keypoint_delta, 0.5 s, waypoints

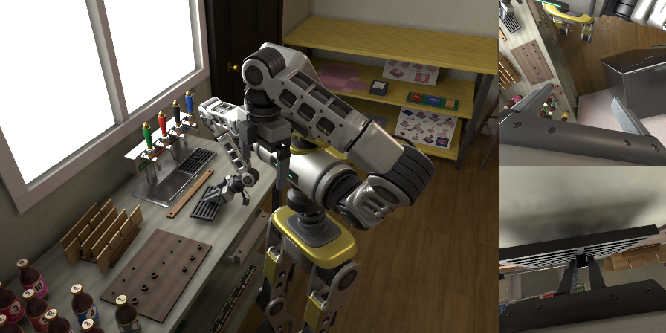R -180 1070 1240, -81 58 10, -12 0 -99, 19. L 20 481 651, 0 100 0, 57 0 -82, 110. Base. Camera 1124, -1 59 81, 100 1 0

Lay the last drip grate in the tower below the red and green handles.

R353478592503499505503499543 L500500500 B500500500
